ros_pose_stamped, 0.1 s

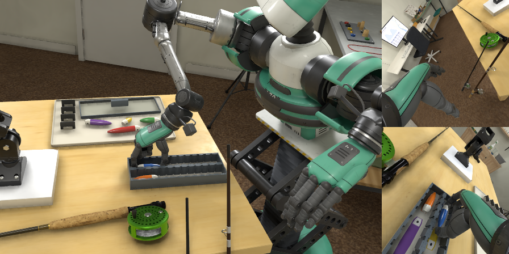R 491 -71 760, -1 -1 -100, 96 -29 0, 41, tips 15 7 125, 15 82 126, 6 45 64, -10 42 57, -22 41 52. L 387 400 968, 0 1 -100, -100 0 0, 96, tips 15 12 123, 21 -106 124, 4 -106 125, -13 -107 122, -28 -104 102. Base. Camera 867 733 1428, -45 -73 -52, -87 48 9
right_pose: {position: {x: 0.4909, y: -0.0706, z: 0.7599}, orientation: {x: 0.803, y: 0.596, z: -0.006, w: 0.002}}
right_gripper: {position: 0.0411}
right_thumb: {thumb_x: 0.0146, thumb_y: 0.0074, thumb_z: 0.1245}
right_index: {index_x: 0.0145, index_y: 0.0823, index_z: 0.1256}
right_middle: {middle_x: 0.0061, middle_y: 0.0446, middle_z: 0.0638}
right_ring: {ring_x: -0.0103, ring_y: 0.0416, ring_z: 0.0574}
right_little: {little_x: -0.0217, little_y: 0.0413, little_z: 0.0521}
left_pose: {position: {x: 0.3871, y: 0.3999, z: 0.9677}, orientation: {x: -0.706, y: 0.708, z: 0.003, w: 0.003}}
left_gripper: {position: 0.0960}
left_thumb: {thumb_x: 0.0151, thumb_y: 0.0120, thumb_z: 0.1231}
left_index: {index_x: 0.0211, index_y: -0.1057, index_z: 0.1242}
left_middle: {middle_x: 0.0040, middle_y: -0.1062, middle_z: 0.1253}
left_ring: {ring_x: -0.0125, ring_y: -0.1069, ring_z: 0.1216}
left_little: {little_x: -0.0281, little_y: -0.1044, little_z: 0.1022}
base: {forward: 0.0000, left: 0.0000, turn_left: 0.000}

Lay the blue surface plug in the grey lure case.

right_pose: {position: {x: 0.4908, y: -0.0707, z: 0.7597}, orientation: {x: 0.803, y: 0.596, z: -0.006, w: 0.001}}
right_gripper: {position: 0.0405}
right_thumb: {thumb_x: 0.0146, thumb_y: 0.0063, thumb_z: 0.1245}
right_index: {index_x: 0.0146, index_y: 0.0833, index_z: 0.1256}
right_middle: {middle_x: 0.0061, middle_y: 0.0447, middle_z: 0.0639}
right_ring: {ring_x: -0.0103, ring_y: 0.0407, ring_z: 0.0573}
right_little: {little_x: -0.0213, little_y: 0.0413, little_z: 0.0520}
left_pose: {position: {x: 0.3871, y: 0.3997, z: 0.9676}, orientation: {x: -0.706, y: 0.708, z: 0.003, w: 0.003}}
base: {forward: -0.0001, left: -0.0001, turn_left: 0.000}
